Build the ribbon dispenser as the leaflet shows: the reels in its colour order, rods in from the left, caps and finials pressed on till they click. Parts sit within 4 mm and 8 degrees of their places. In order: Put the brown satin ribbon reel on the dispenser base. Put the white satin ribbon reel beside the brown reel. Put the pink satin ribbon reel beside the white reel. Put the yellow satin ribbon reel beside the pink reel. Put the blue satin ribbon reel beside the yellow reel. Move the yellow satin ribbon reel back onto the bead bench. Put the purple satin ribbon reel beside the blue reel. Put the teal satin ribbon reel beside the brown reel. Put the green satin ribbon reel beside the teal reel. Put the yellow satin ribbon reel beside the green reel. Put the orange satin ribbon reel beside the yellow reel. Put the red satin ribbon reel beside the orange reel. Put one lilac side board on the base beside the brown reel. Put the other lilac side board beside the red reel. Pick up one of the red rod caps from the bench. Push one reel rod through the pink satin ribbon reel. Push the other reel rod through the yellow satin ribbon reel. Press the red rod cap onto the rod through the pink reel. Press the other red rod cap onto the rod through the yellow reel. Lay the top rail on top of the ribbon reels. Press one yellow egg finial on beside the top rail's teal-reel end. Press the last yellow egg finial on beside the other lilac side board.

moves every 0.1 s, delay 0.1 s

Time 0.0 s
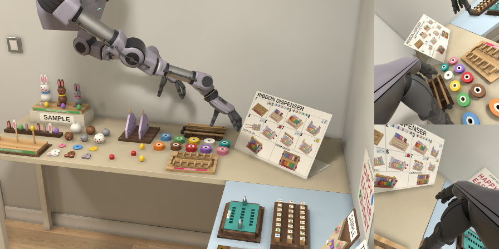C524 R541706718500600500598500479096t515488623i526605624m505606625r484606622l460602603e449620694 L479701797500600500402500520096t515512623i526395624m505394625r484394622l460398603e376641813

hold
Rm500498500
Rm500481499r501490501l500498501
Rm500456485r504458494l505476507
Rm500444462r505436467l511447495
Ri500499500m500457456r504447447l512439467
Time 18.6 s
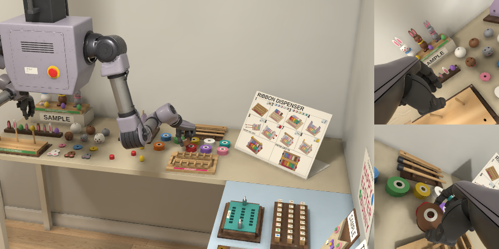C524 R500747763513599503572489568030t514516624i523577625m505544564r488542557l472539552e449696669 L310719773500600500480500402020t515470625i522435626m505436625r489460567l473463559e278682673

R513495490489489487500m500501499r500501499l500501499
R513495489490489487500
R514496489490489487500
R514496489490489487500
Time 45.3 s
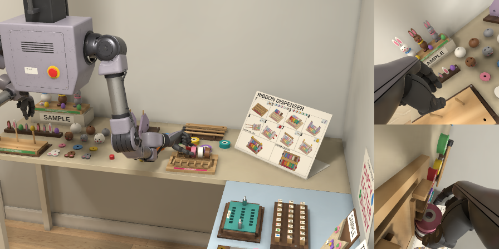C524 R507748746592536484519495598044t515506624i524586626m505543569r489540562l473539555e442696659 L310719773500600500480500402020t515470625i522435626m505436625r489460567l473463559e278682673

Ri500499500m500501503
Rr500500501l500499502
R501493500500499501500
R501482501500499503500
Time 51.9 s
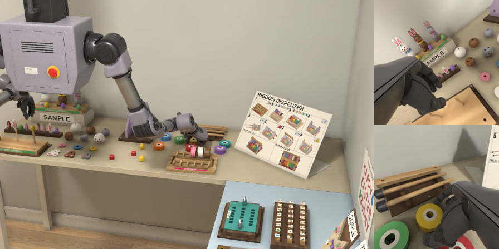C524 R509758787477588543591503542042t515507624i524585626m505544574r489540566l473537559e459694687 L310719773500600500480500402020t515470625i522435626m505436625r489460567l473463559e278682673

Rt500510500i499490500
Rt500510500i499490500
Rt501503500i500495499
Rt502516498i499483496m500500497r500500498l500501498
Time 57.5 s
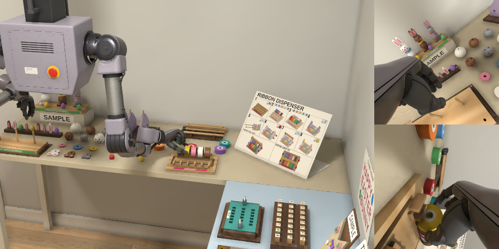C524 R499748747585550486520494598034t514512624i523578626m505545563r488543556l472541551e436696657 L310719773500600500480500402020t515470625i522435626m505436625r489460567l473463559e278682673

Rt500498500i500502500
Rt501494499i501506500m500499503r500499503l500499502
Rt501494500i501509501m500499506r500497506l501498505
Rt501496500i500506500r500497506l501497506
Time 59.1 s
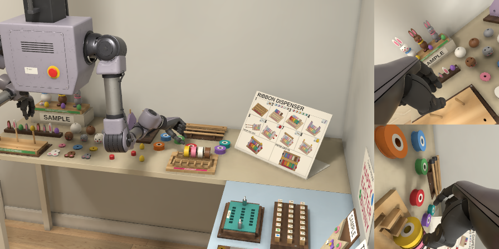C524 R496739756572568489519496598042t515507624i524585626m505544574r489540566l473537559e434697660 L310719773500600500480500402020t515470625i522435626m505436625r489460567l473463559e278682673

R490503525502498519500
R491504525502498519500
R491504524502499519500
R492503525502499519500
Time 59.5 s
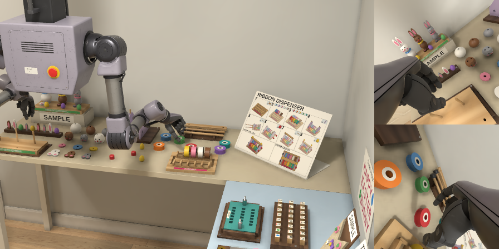C524 R490741768549587492517499599042t515507624i524585626m505544574r489540566l473537559e437698672 L310719773500600500480500402020t515470625i522435626m505436625r489460567l473463559e278682673

R491504525502499519500
R491504525502498518500
R491505525502498519500
R492505525502499519500
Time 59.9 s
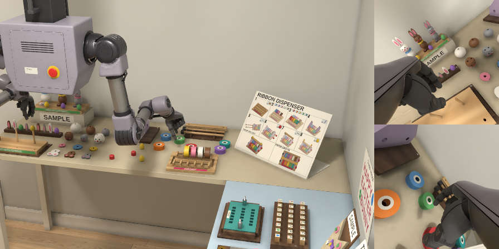C524 R486743777528596495515501599042t515507624i524585626m505544574r489540566l473537559e441698679 L310719773500600500480500402020t515470625i522435626m505436625r489460567l473463559e278682673

R492505525502499519500
R492505524502498519500
R492505524502498519500
R492505525502499519500
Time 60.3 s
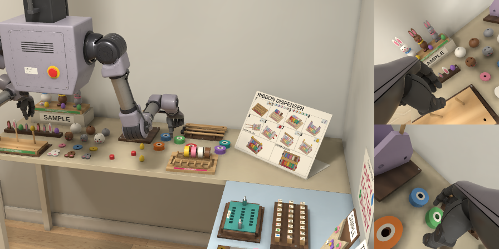C524 R481746787501600498512502599042t515507624i524585626m505544574r489540566l473537559e449697688 L310719773500600500480500402020t515470625i522435626m505436625r489460567l473463559e278682673

R492506525502499519500
R492506524502499518500
R492506523502499518500
R494508518502499513500
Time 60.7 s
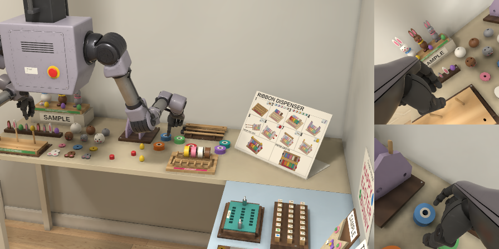C524 R477748798475597500510503599042t515507624i524585626m505544574r489540566l473537559e455693699 L310719773500600500480500402020t515470625i522435626m505436625r489460567l473463559e278682673

R497509511502499508500
R498507504501500504500
hold
hold
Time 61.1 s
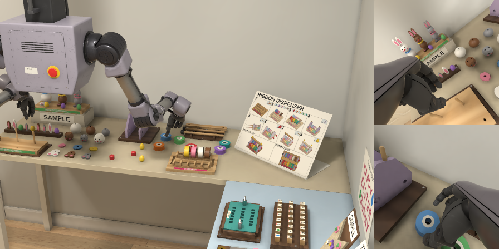C524 R475751802464593501509502600042t515507624i524585626m505544574r489540566l473537559e457690705 L310719773500600500480500402020t515470625i522435626m505436625r489460567l473463559e278682673

R500509500
R500516500
R499519500
R500515500
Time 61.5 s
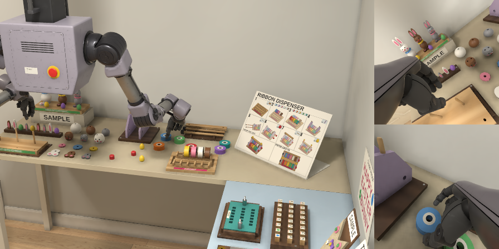C524 R475755802464593501509502600042t515507624i524585626m505544574r489540566l473537559e457690706 L310719773500600500480500402020t515470625i522435626m505436625r489460567l473463559e278682673

R500509500
hold
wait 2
Rt500501500i500497500
Rt500505500i499493500
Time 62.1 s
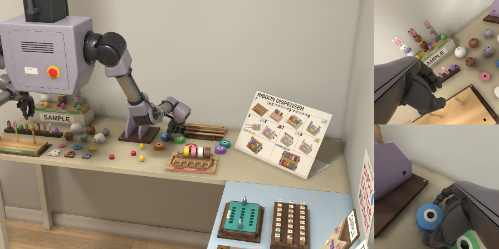C524 R475758802464593501509502600042t515507624i524585626m505544574r489540566l473537559e457690708 L310719773500600500480500402020t515470625i522435626m505436625r489460567l473463559e278682673

Rt500508500i499490500
Rt500510500i499489500
Rt500504500i500499500
Rt501510499i499489498m500500499r500500499l500500499
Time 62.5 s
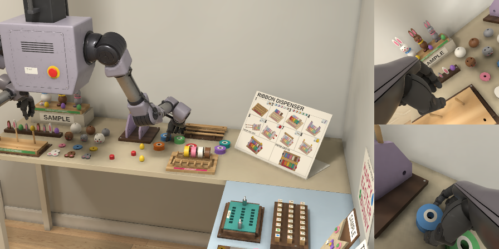C524 R475758802464593501509502600034t515512625i523578626m505544574r489540566l473537559e457690708 L310719773500600500480500402020t515470625i522435626m505436625r489460567l473463559e278682673

Rt502523496i498476494m500500497r500500497l500500498
Rt503532493i497466489l500500497
R500494498m500500497r500500497
R501483496500500498500t505535491i497465488m500500497r500500497l500500498
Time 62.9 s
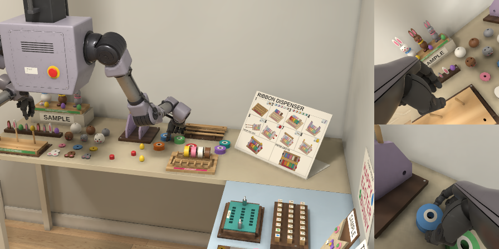C524 R475758802464593501509502600031t513514624i523576626m505544571r489540563l473538557e457690708 L310719773500600500480500402020t515470625i522435626m505436625r489460567l473463559e278682673

R503479489499501492500m500500497l500500498
R505483481499501486500m500500497r500500497l500500498
R505490475498501483500t507535491m500500497r500501497l500500498
R506493473498501482500
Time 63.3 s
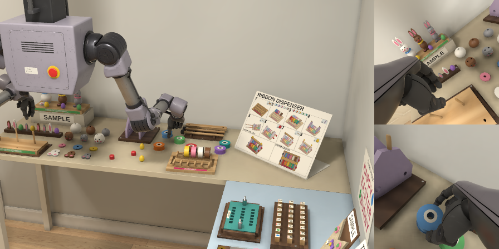C524 R477751795480598500511502599031t512514624i523576625m505544567r489540559l473537554e453694697 L310719773500600500480500402020t515470625i522435626m505436625r489460567l473463559e278682673

R506492473498501480500t508535491m500500497r500501498l500501498
R506492473498501480500
R506493473498501480500m500500497r500501498l500501498
R506493474498501481500
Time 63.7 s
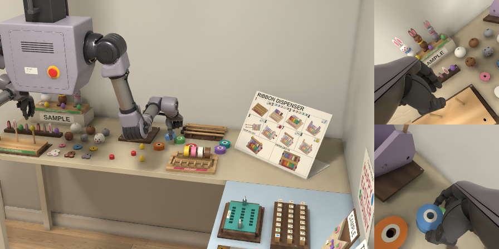C524 R481748785505600498513501599031t513514624i523576625m505544565r488541557l473538553e448697688 L310719773500600500480500402020t515470625i522435626m505436625r489460567l473463559e278682674

R506493473498501481500
R506494473498502481500m500501499r500501499l500501499
R507495473498502481500
R507495473498501480500
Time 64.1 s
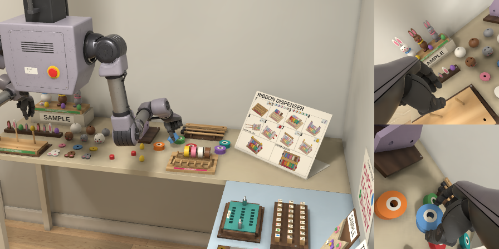C524 R485745773532595496515499599031t513514624i523576625m505544563r488542556l472539551e440698677 L310719773500600500480500402020t515470625i522435626m505436625r489460567l473463559e278682673

R507495473498501480500
R507496473498501480500
R507496473498501480500
R507496473498502481500
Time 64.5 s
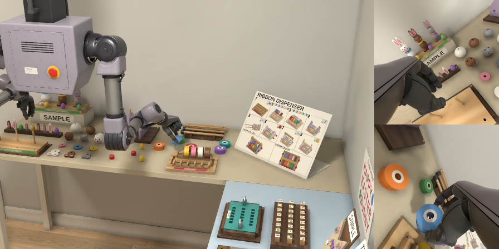C524 R489742761559580492516497599031t513514625i523576625m505545562r488543555l472540551e432698665 L310719773500600500480500402020t515470625i522435626m505436625r489460567l473463559e278682673

R507497473498502481500
R507497473498501481500
R506500478498501483500
R505507485499501489500t508535491i497465488l500501500
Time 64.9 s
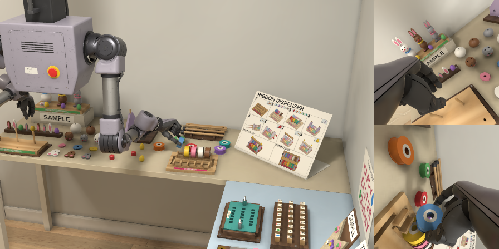C524 R492739751576564489517496598031t513514625i523576625m505545562r488543555l472540551e430696657 L310719773500600500480500402020t515470625i522435626m505436625r489460567l473463559e278682673

R503509493500500494500
hold
hold
hold
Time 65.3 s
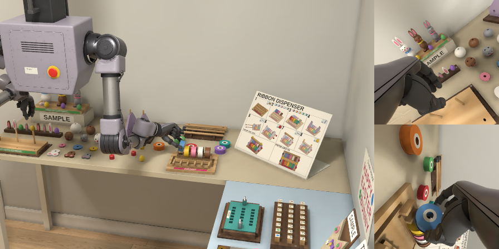C524 R493742748581557489517495598032t516514625i523576626m505545562r488543555l472540551e431695654 L310719773500600500480500402020t515470625i522435626m505436625r489460567l473463559e278682673

R500505502499501500500
R501509502499502500500
R502508501
R503503500500501500500
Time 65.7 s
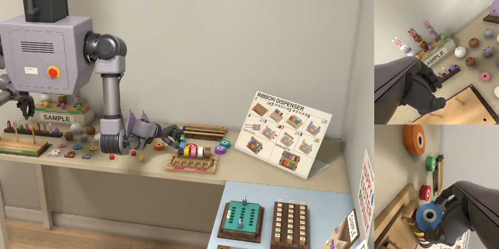C524 R493744748581557487519496598032t516514625i523576626m505545562r488543555l472540551e431696656 L310719773500600500480500402020t515470625i522435626m505436625r489460567l473463559e278682673

R501503500499501495500
R496506501498501489500
R493509501498500486500
R493510501498499486500t504536490
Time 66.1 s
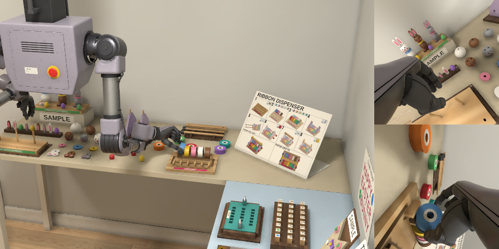C524 R493746748586549485520495598032t516514625i523576626m505545562r488543555l472540551e431696657 L310719773500600500480500402020t515470625i522435626m505436625r489460567l473463559e278682673

R496509500499499489500
R497508501499500494500
R499505500499500497500
hold
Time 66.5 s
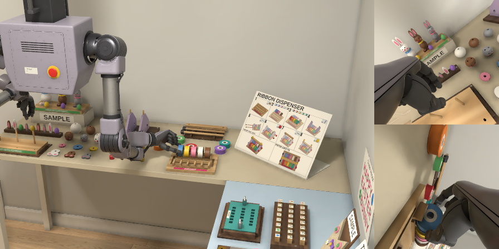C524 R491749749592537485518494598031t514514624i523576626m505545562r488543555l472540551e430697660 L310719773500600500480500402020t515470625i522435626m505436625r489460567l473463559e278682673

R500500500
hold
Rt505527494i497473492
Rt502509499i499490498
